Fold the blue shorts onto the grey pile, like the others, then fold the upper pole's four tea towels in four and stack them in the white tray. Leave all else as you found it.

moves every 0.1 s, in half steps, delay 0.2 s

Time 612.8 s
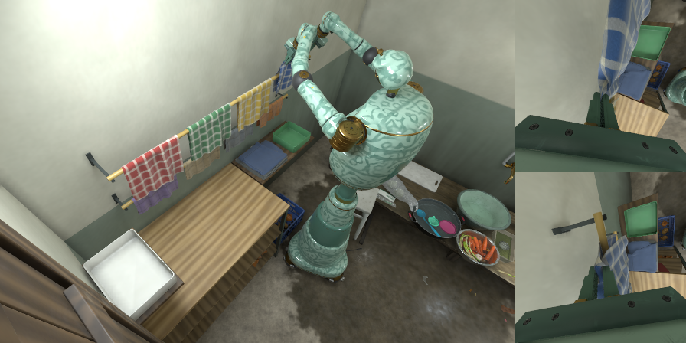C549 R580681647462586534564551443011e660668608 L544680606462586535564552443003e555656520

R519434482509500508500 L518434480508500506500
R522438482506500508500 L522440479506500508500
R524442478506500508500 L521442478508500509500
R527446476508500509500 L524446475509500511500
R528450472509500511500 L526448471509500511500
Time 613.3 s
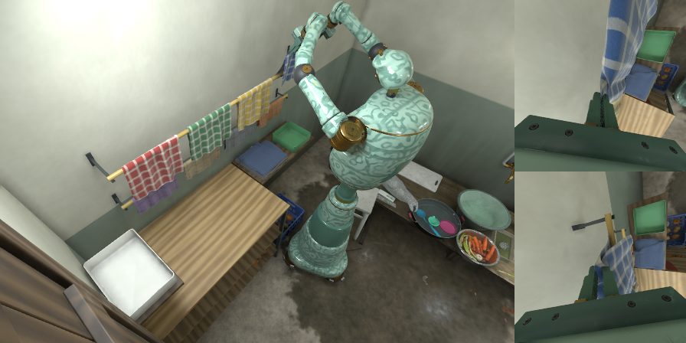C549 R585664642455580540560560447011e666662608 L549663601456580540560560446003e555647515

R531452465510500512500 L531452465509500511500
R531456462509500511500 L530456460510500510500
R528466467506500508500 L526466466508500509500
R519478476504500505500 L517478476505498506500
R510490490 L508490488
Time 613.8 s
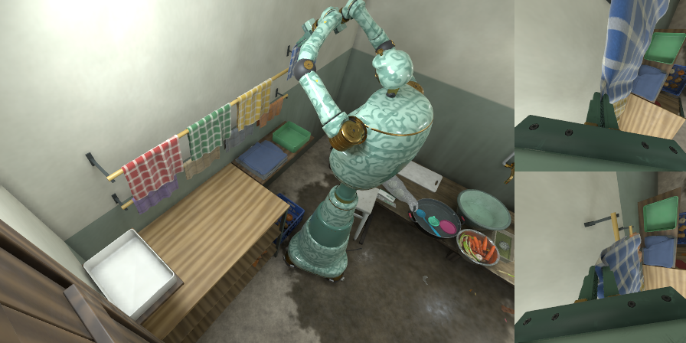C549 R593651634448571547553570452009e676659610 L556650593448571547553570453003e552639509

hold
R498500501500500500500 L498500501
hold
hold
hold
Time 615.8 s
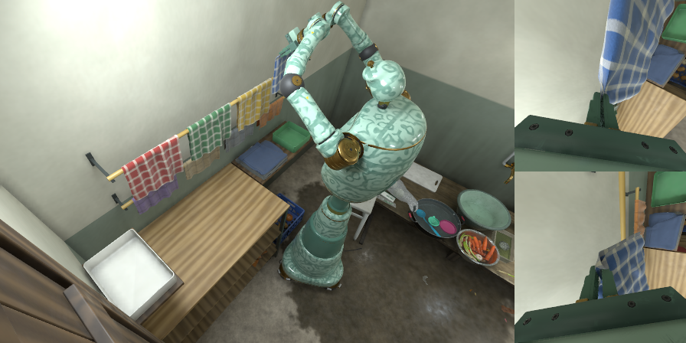C549 R555649598440570538559572463008e637659587 L526648551439570538559572463003e533638464

B490546537
B491542533
B493537529
B494531525
B495524520
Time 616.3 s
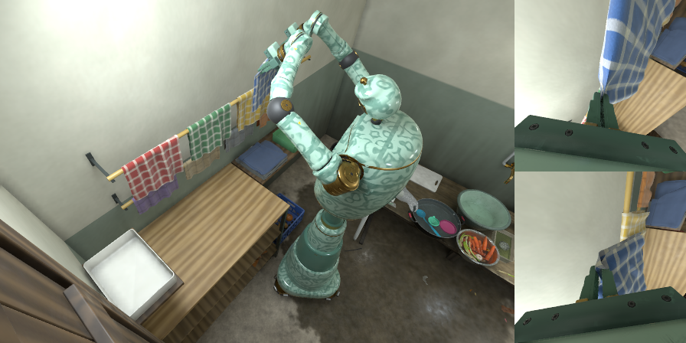C549 R526649564435570530564572471008e610658566 L504648513435569530563572472003e523638431

B497516513
B499509507
B501506505
B505511510
B509522519
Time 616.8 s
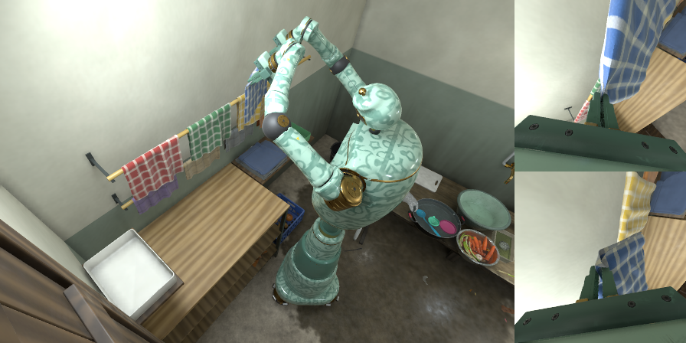C549 R516649549433570526565572475008e601658558 L497648498433569526565572475003e521638419

B513533528
B517543536
B520550542
B521555547
B522558549
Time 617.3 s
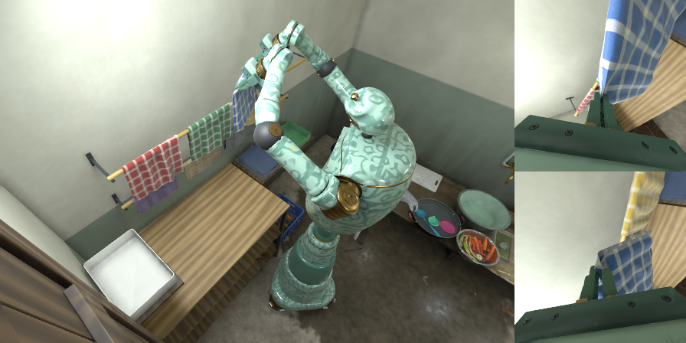C549 R492649529431570519567572481008e572659542 L478648476431569519567572481003e508638395

B522559549
B521556547
B519552544
B517545538
B515536531
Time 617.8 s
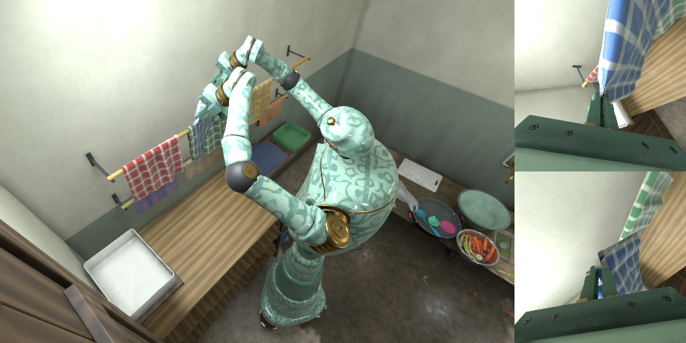C549 R453649483429570507570572493008e530658511 L449648428429570507569572494003e493638355

B511525522
B506514512
hold
hold
hold
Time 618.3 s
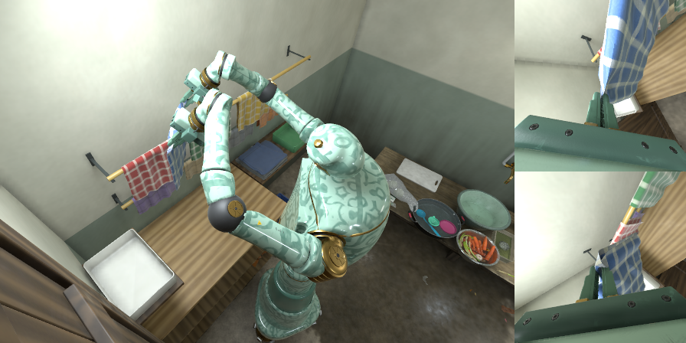C549 R438649459429570501570571500008e515658497 L438648404428570501570572500003e489638339

hold
hold
hold
R502502499 L503502500
R504508505e501506502 L505508503e502506499
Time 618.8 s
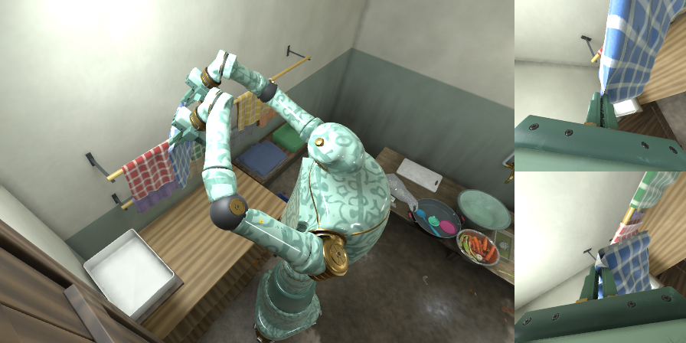C549 R438649460428570501570572499008e515659498 L438648405428569501569572500003e489638339

R503516503e504514502 L503516503e504512499
R500524500e504522502 L500524500e504522499
R500532497e504528502 L500532497e503528497
R500540497e503536503 L499540496e502534496
R502546499e504542505 L502546499e500538497
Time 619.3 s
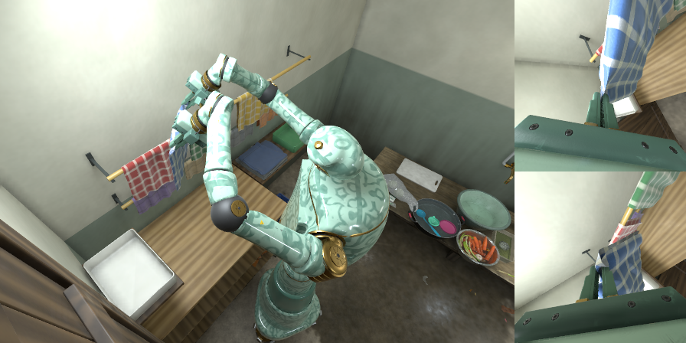C549 R438653460428570501570572499008e516663498 L439653405428569501569572499003e490642339

R501550502e502544506 L501550502e499540496
R503548503e502542506 L501546502e497540497
R501538502e501536502 L502538499e500536500
R500538497e500538500 L502540499e502538499
R500542497e500540500 L502542499e500540500
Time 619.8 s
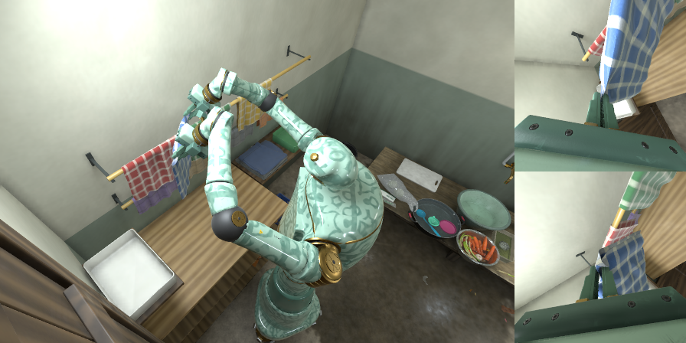C549 R438666461428570501570572499008e517674499 L439665405428569501569572500003e489653338

R502542499e498542501 L502542499e500540500
R501542502e498542501 L500542500e499540498
R501540502e498538501 L500540500e500538500
R502540499e500538503 L502540499e500538500
R502542499e500540503 L502542499e499540498
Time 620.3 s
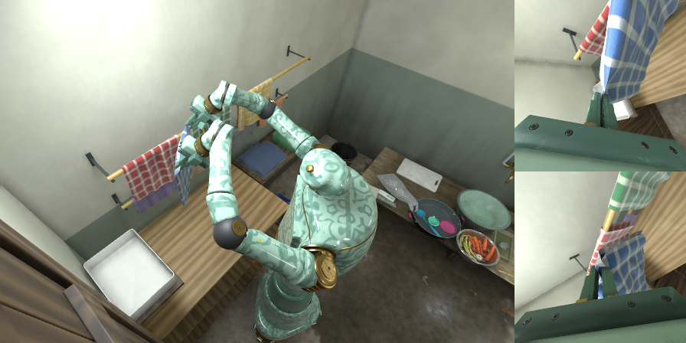C549 R438678460428570501570572499008e517686500 L438677405428569501569572500003e489664338

R502542499e498542501 L502542499e497540500
R500544500e497542503 L500542500e497540500
R500542500e498540501 L500542500e497538500
R500538500e498538501 L500538500e499536498
R502536499e498536501 L502536499e499536498
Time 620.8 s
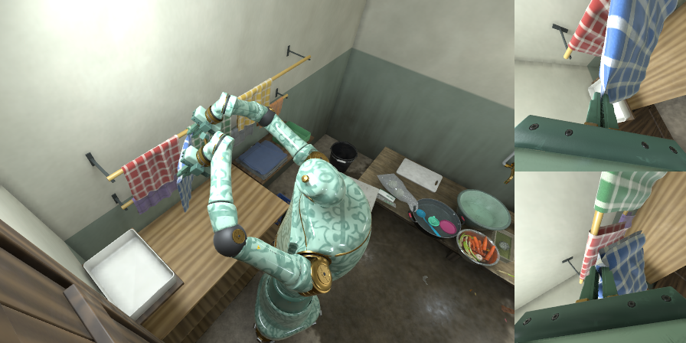C549 R438690460428570501570572499008e516697501 L438689405428569501569572500003e489674337

R503540500e498540504 L502540499e497538500
R502544499e498542504 L502544499e496540498
R500544500e497542503 L500544500e496540498
R500542500e497542503 L500542500e497538500
R500540500e497540503 L502540499e497538500
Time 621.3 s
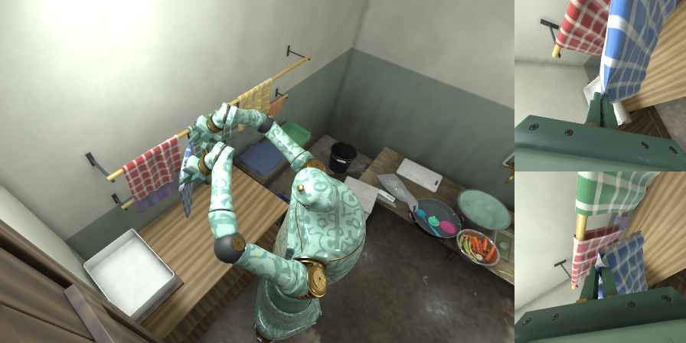C549 R438701460428570501570572499008e516708502 L438700405428569501569572499003e488685337

R502542499e497540503 L502542499e496540498
R502544499e495542504 L502542499e496540498
R501544502e497542505 L500544500e496538498
R501542502e497540505 L500544500e496536498
R503540500e495538504 L502540499e496534498
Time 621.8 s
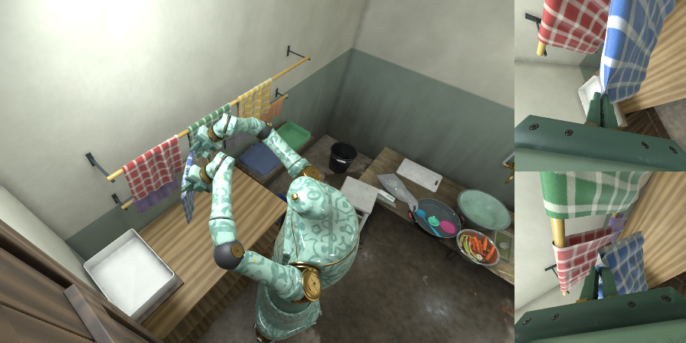C549 R438713460428570501570572499008e515719503 L438712405428569501569572500003e487695336

R502538499e495536504 L503538497e496534498
R502536499e495534504 L502536499e497532500
R502530499e497532503 L503530500e500528500
R503524500e496526501 L503522500e501524502
R503514500e498516501 L504514499e503514500
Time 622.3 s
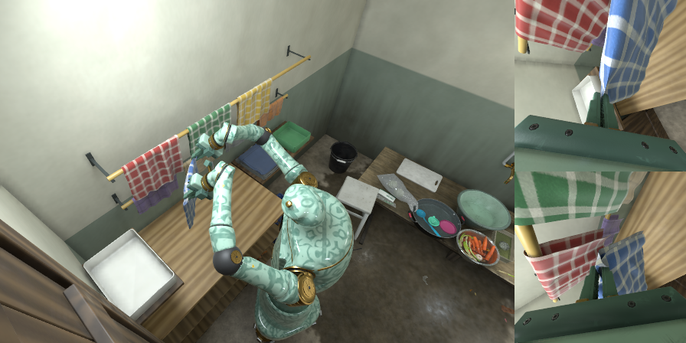C549 R438723460428570501570572499008e514729504 L438722405428569501569572500003e486704336

R504506499
hold
hold
hold
hold
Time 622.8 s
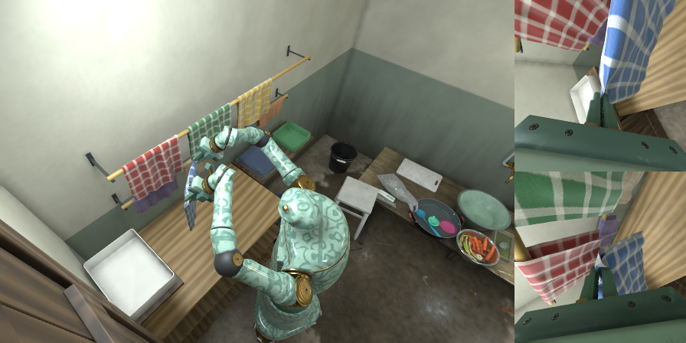C549 R439726460428570501570572499008e514731504 L439725405428569501569572499003e487706336

R500500500
hold
hold
hold
hold
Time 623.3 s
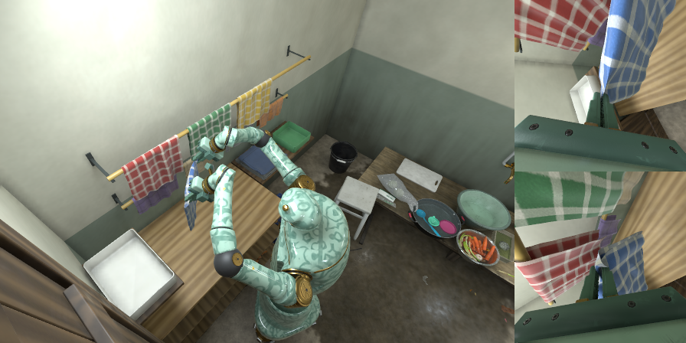C549 R439726460428570501570572499008e514731504 L439725405428569501569572499003e487706336

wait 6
R503516503500506497500 L491516505500504497500
R506534508499510496500 L480536511499510496500
R504554512499516493500 L469554515499516493500
R504566515498520491500 L462566520498520491500
R506572513497520490500 L460572520498520491500
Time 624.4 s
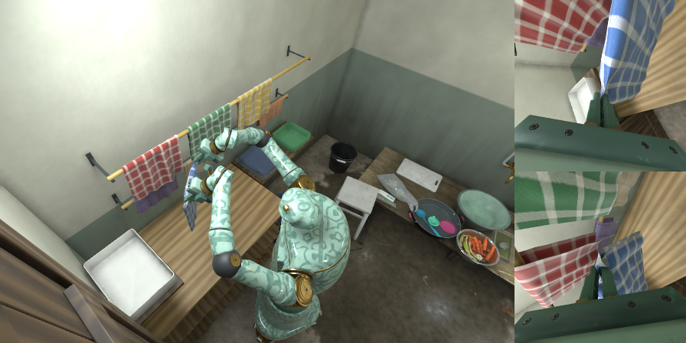C549 R439731461430571504571570495008e515733506 L436730407430571504571570496003e482712336

R507572512498520488500 L461574519498522491500
R508572509498520488500 L464572519500522490500
R506574508497522490500 L465574518500522490500
R506574508497522490500 L467576517498522491500
R505574506498520488500 L468574518498520491500
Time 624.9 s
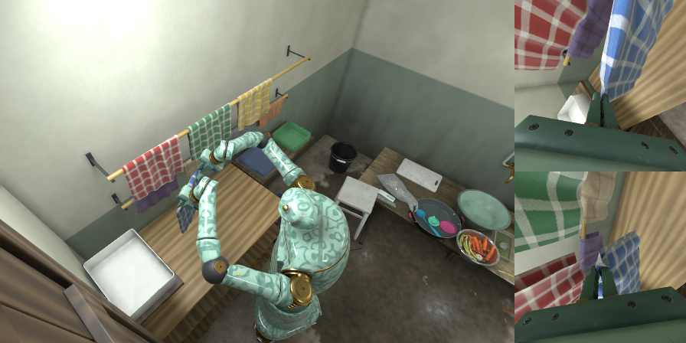C549 R440751464439578515575563480008e515737508 L425750412439578515575563480003e473728336

R504576505498520488500 L470576517498520491500
R505576503498518491500 L471576516498520491500
R504576502496518493500 L473576514498518491500
R503576500494518492500 L475576513496516493500
R502576499494516492500 L475576513495516494500
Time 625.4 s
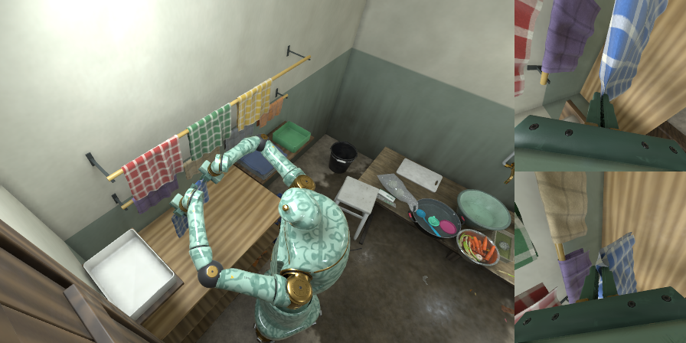C549 R441772466450583524575556464008e513743507 L416771416450583524575555464003e469744339

R500576497495516491500 L475576513495516494500
R500580497495516491500 L477578513496516493500
R499580496495516494500 L478580511496516493500
R501580494495516494500 L479580512496518493500
R499576493496516493500 L482576512496516495500
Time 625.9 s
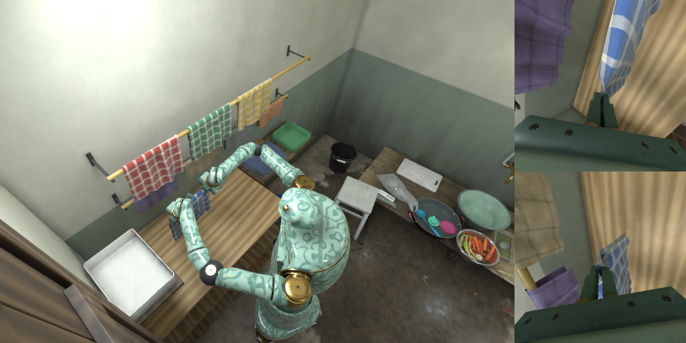C549 R441793466461588527572548450008e509751505 L409792420460588526573548450003e469757346

R499560496498512494500 L486560509497512497500
R501542494496508495500 L491540505497508497500
R500520497 L496518501499504498500
R502504499
hold
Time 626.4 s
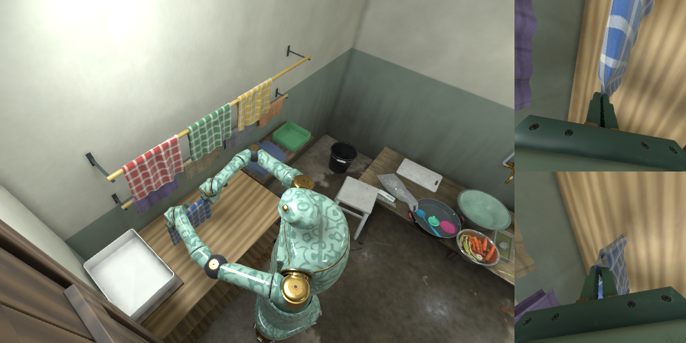C549 R440810464469591528568542440008e506757502 L404809422468591528569542441003e472763355

hold
hold
hold
hold
hold
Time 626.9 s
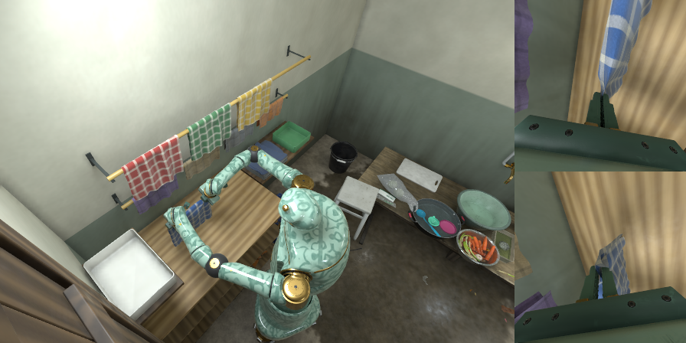C549 R440810464468591528568542440008e506757502 L404809422468591528568542441003e472763355

hold
hold
hold
hold
hold
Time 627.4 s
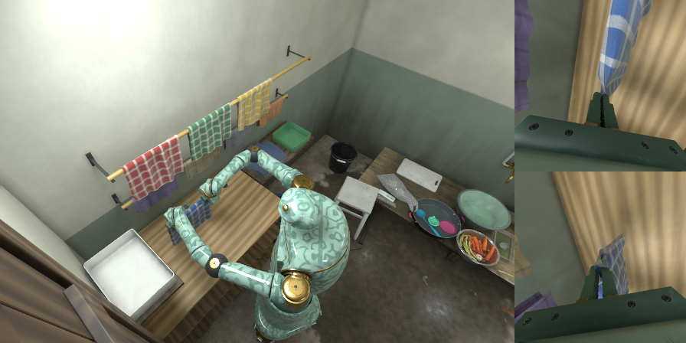C549 R440810464468591528569542440008e506757502 L404809422468591528568542441003e472763355

hold
hold
hold
R509506492501500502500 L508506494
R517516486503500503500 L517516486501500502500
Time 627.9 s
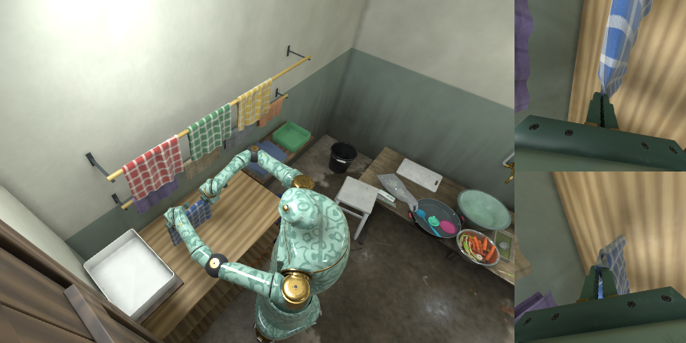C549 R440810464468591528569542440008e506757502 L404809422468591528568542441003e472763355

R525524477504500505500 L524524478503500503500e487516436
R530530473504502505500 L530530473504502505500
R533534473504502505500 L531534472504502505500
R531534475504500505500 L533536473505500503500
R529536476504500505500 L531536475505500503500
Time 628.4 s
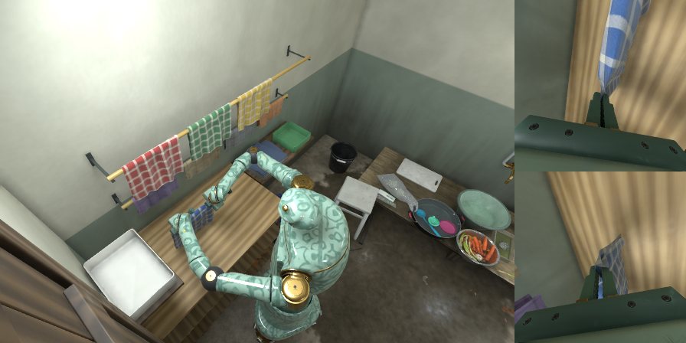C549 R447818458465588531566547441008e505760502 L411817416464588531566547441003e469768340

R528538477505500503500 L528538474504500505500
R527538476507500505500 L527538476504500505500
R527538476505500506500 L527540476505500506500
R528540477505500506500 L528540477507500505500
R528540477505500506500 L528540477507502505500
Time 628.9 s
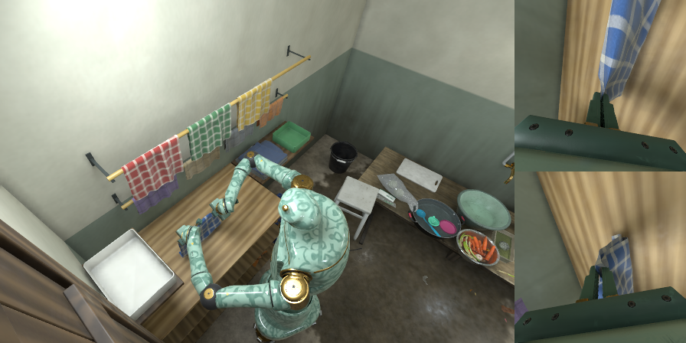C549 R454827452461585535564552444008e502765498 L418826410460585534564552444003e469776326

R526540479504500505500 L528540477504502505500
R526538479504500505500 L527540476504500505500
R528540477505500506500 L527538476505500506500
R528538477505500506500 L527538476505500506500
R528538474505500506500 L529538476505500506500
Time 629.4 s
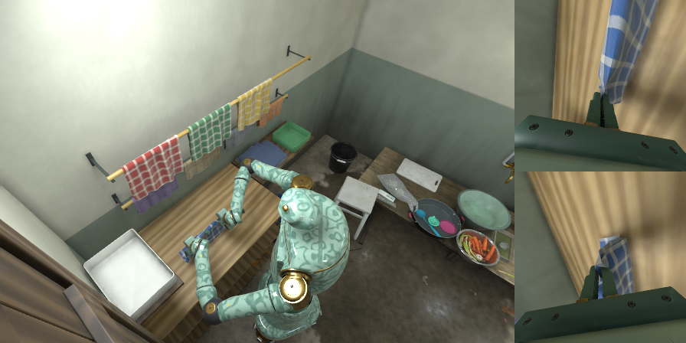C549 R461838446456581538561558446008e499772492 L425837404456581538561558446003e473784316

R528536474505500506500 L529538476504500505500
R529536476505500503500 L530536473504500505500
R529536476504500505500 L530536473507500505500
R531534475505500506500 L530536473507500505500
R531536475505500506500 L531536475504500505500
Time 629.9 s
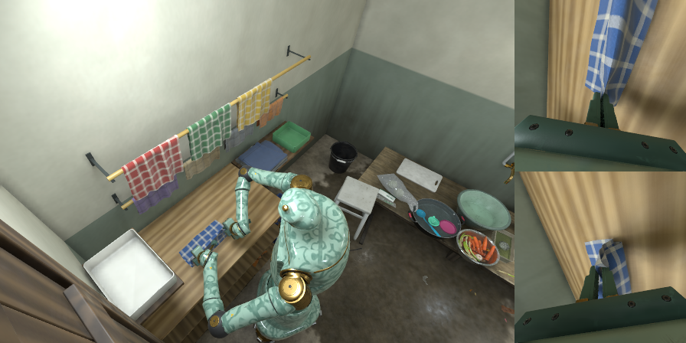C549 R468848439452577542558563449008e496780483 L433847397452577542558564449003e479792307

R530534473504498505500e498538463 L531534475504500505500
R531534472504498505500e501540463 L530534473505500506500
R533534473504500505500 L530534473505500506500
R531532475505500506500 L531532475505500506500
R525526480 L525526480504500505500
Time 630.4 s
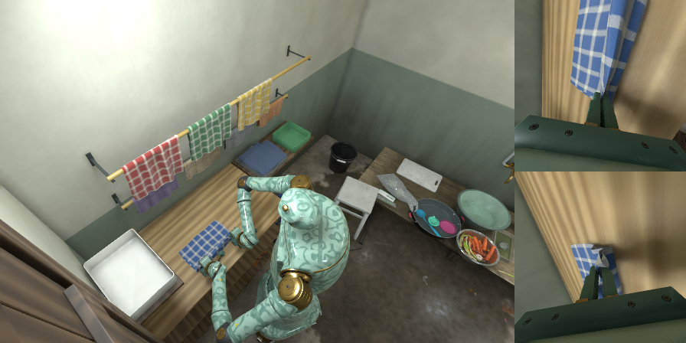C549 R477858432448573545555568452008e496789473 L441857390449573545555568452003e487799298

R517516486503500503500 L517518486
R508508494 L508508494501500502500
R503502497 L503502497
hold
hold
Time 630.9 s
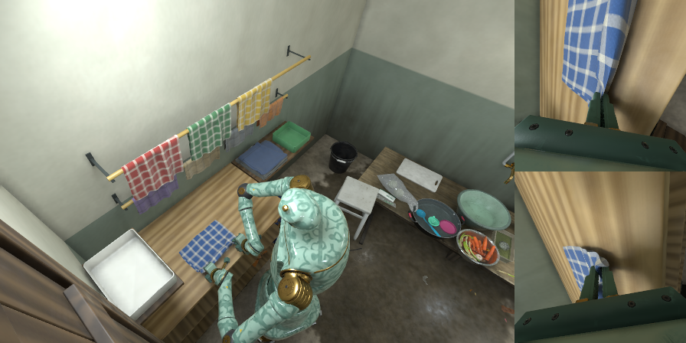C549 R480862429446570547553571453008e496794467 L444861387447571547553571453003e491802295

hold
hold
R500500500 L499500498
hold
R500500500
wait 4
R503498497 L502498499
R506498495499500498500 L505498496499498498500
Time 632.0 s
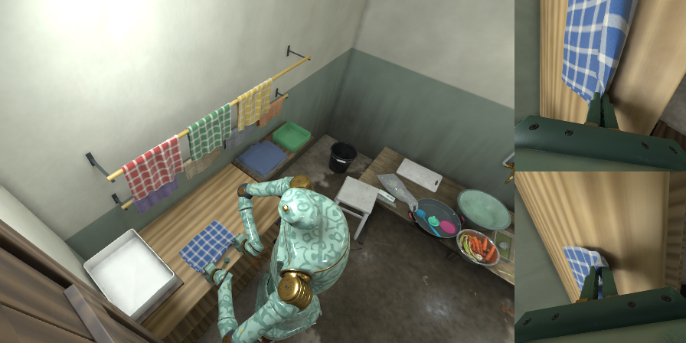C549 R480862429447571547553571453008e496794467 L444861387447571547553571453003e491802295

R509498492497500497500 L509498492497498497500
R512498493496500495500 L511498491497500497500
R511498494 L509498492497500497500
R506498495499502498500 L505500493
L503500497
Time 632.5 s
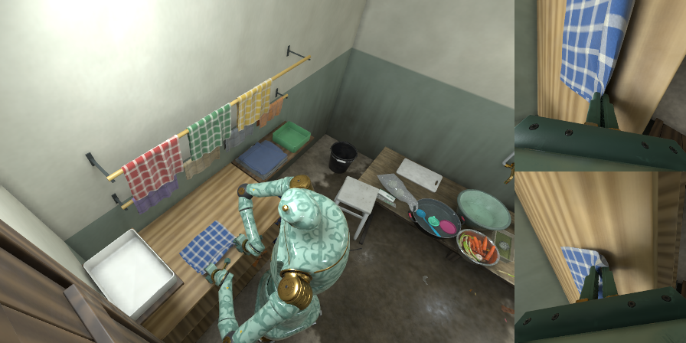C549 R482862427448573545555569452008e496794467 L446861385448573545555569452003e492801293

hold
R501500502
hold
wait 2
R503498497499498498508 L503496497497500497513
R506496495496498495521 L506494495496500495525
